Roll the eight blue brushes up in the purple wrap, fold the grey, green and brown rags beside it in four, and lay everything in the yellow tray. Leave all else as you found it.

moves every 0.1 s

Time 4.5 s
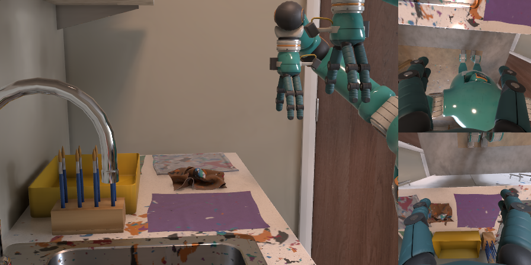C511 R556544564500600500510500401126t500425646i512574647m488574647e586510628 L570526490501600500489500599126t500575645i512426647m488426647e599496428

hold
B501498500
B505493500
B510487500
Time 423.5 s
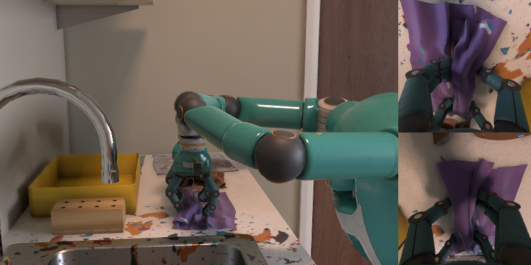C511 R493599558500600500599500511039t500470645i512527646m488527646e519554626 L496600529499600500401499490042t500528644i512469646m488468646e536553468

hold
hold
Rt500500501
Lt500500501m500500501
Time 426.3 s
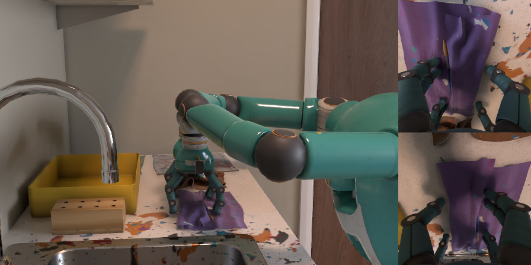C511 R493597558500600500599500511074t500454646i512545646m488546646e519553626 L497598529499600500401499490088t500551645i512446646m488447646e536552467

R500488500m500499500 L500487500i500503500m500502500
R500486500t500502500i500498500m500497500 L501486500t500495500i500506500m500506500
R502486500t500504500i500497500 L502486500i500506500m500506500
R505487501t500502500i500498500 L504487500t500497500i500506500m500505500
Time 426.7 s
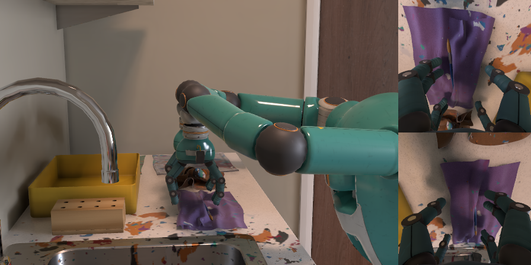C511 R494591558500600500599500511070t500456646i512543646m488544646e519550626 L497592529499600500401499490078t500547645i512452646m488452646e537549468

R507489501t500505500i500496500m500496500e502489502 L507489501e501489499
R507491501i500496500m500496500e502487503 L508491501t500496500i500506500m500506500e502489498
R509495501t500511500i500488500m500488500 L508494501t500492500i500513500m500513500e502493497
R509499501t500502500i500498500m500498500 L509499501t500492500i500513500m500513500
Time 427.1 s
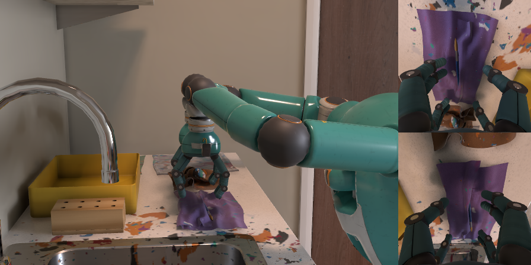C511 R497588559500600500599500511055t500464646i512536646m488536646e520547627 L501589530499600500401499490063t500542645i512462646m488462646e537546467

R509500501t500507499i500494500m500494500 L510501501t500490500i500511500m500511500
R510501501t500504500i500495500m500495500 L510501501t500496500i500505500m500505500
R511502501i500495500m500495500 L510501501t500495500i500503500m500503500
R510501501t500502500i500498500m500498500 L511501501t500499500i500500501m500500501
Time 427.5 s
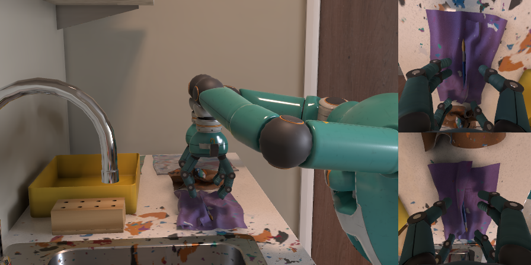C511 R502588559500600500599500511047t500468645i512532646m488532647e520547629 L505589530499600500401499490049t500535645i512469646m488469646e538546465

R510501501t500508498i500495499m500495499 L511502501t500495500i500503500m500503500
R510501501t500503500i500498500m500498500 L510502501t500497500i500501500m500501500
R509501501t500499500 L509501501t500496499i500504499m500504499
R508502501t500502501i500497501m500497501 L508502501t500497500i500503500m500503500
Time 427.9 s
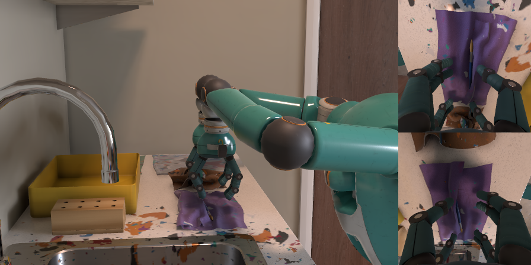C511 R506589559500600500599500511042t500471645i512530646m488530646e521547630 L510590531499600500401499490043t500531645i512471646m488471646e539546464

R507503501t500504500i500496500m500495500 L507503501t500496500i500504500m500504500
R506505500i500495500m500495500 L506505500t500496501i500504501m500504501
R506506500t500504500i500495500m500495500 L505506500t500496500i500504500m500504500
R505506501t500501500i500499500m500499500 L504506501t500495500i500504500m500504500
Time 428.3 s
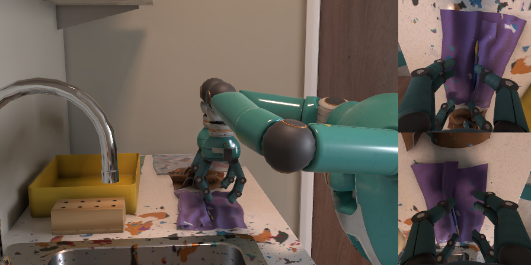C511 R509591560500600500599500511031t500476645i512524647m488524647e521548631 L512592531499600500401499490034t500526645i512476647m488476647e539547463

R504505501t500505499i500496499m500496499 L504505501t500497499
R503505500t500502500i500498500m500498500 L504504501t500493498i500506499m500506499
R502503500t500506499i500495499m500495499 L502503500t500498500i500501500m500501500
Rt500501500i500499500m500499500 Lt500494499i500504499m500504499
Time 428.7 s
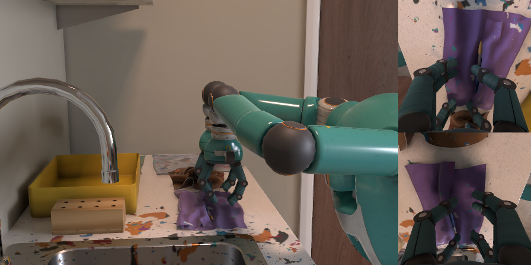C511 R510592560500600500599500511023t500480645i512521646m488521646e521549632 L514594531499600500401499490025t500521644i512480646m488480646e539548462

Rt500498501 Lt500502501i500498500m500499500
Ri500501501m500501501
R500500500t500494501i500505501m500505501 Lt500507501i500494501m500494501
R502503500t500494500i500506500m500506500 L503503500
R504506500500500501500m500505500 L505506500
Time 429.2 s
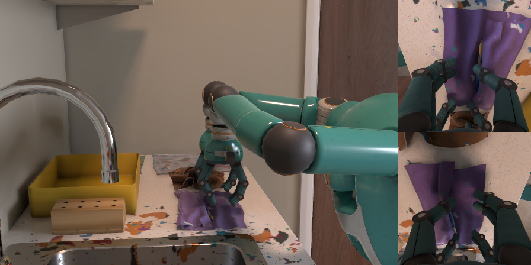C511 R510593560500600500599500511033t500474646i512524647m488524647e521550632 L514594531499600500401499490032t500525645i512476647m488476647e539548462

R505508501 L506508501500500501500t500502500m500498500
R505508501500500501500i500501500 L506508501
R503508500500500501500 L504508500500500501500
R501508500 L501507500
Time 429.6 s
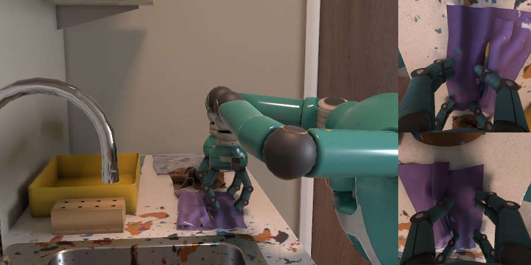C511 R512596560498600500599502511037t500472645i512527646m488527647e521551633 L516598531498600500401498490036t500527645i512475647m488474647e539550461

R500507500 L500507500
R499505500e501498503 L500506500
R500503500e501497502
Re500500501 Li500499500
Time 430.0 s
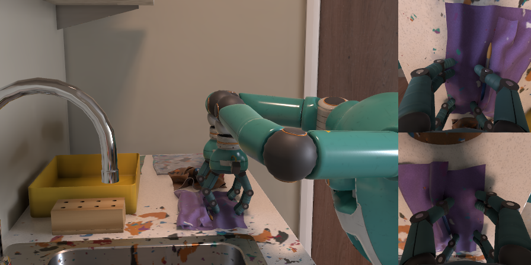C511 R512598560498600500599502511038t500472645i512527646m488527647e521551633 L516600531498600500401497490036t500527645i512475647m488474646e539551461

hold
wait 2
R499501500 L500502500i500498500
R499502500 Lm500499500
R500503500i500501501m500501500 L500503500i500498501m500499501
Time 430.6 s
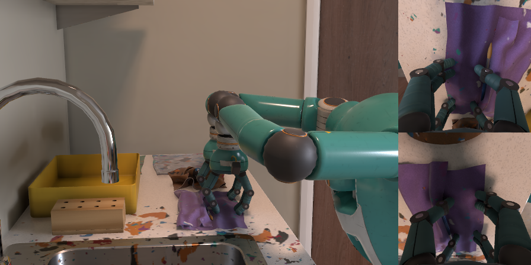C511 R512599560498600500599502511037t500472645i512527646m488527646e521552633 L516600531498600500401498490036t500527645i512474646m488475646e539551461

Rt500498500i500503501m500503500 L499502500t500502500i500496501m500496501
R498502500i500504501m500504500 L498502500i500495501m500495501
R497502500t500496500i500507501m500506501 L497503500t500504500i500493501m500493501
R497503499m500506501 L497503500i500493501m500493501
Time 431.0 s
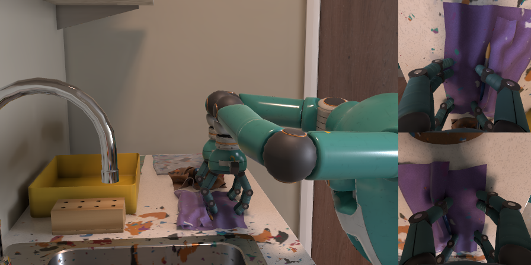C511 R511599560498600500599502511043t500469645i512529646m488530647e521552633 L516600531498600500401498490042t500530645i512471646m488471646e539551461

R497503499t500496500i500508500m500507500 L497502500t500504500i500492501m500492501
R497502500t500497500i500508501 L497502500t500503500i500492500m500492500
R497502500t500496500i500508501m500507500 L497502499t500504500i500491500m500491500
R497502500t500496500i500508501m500506500 L497502499500500500500i500492500m500492500
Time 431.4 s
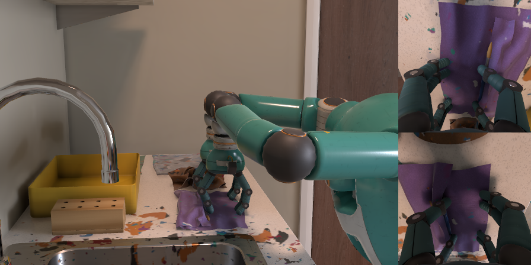C511 R510599560498600500599502511054t500465645i512535646m488537646e521552633 L514600531498600500401498489053t500534645i512464646m488464646e539551461

R497502499t500495500i500509500m500507500 L497502500t500505500i500491500m500491500
R497503499i500508500m500503500 L497502500t500505500
R497502500t500495500i500509500 L497502500t500506500i500493500m500492500
R498502500 L497502499t500505500
